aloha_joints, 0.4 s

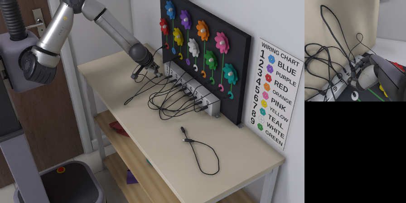R joints 143 -8 -26 111 -88 42 -8, 532 -238 132, 58 -37 -73, 16 93 -34, 2, tips 15 30 90, 15 50 92, 5 38 52, -9 36 47. Torso joints 725. Base. Camera -100 -1376 1013, 36 70 -62, 87 -50 -6
[2.493, -0.148, -0.446, 1.944, -1.531, 0.737, -0.134, 0.02, 0.015, 0.030, 0.090, 0.015, 0.050, 0.092, 0.005, 0.038, 0.052, -0.009, 0.036, 0.047, 0.725, 0.000, 0.000, 0.000]

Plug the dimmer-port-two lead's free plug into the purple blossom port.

[2.274, -0.161, -0.406, 1.629, -1.625, 0.754, -0.051, 0.00, 0.015, 0.039, 0.086, 0.017, 0.040, 0.086, 0.005, 0.038, 0.052, -0.008, 0.036, 0.047, 0.725, 0.000, 0.000, 0.000]
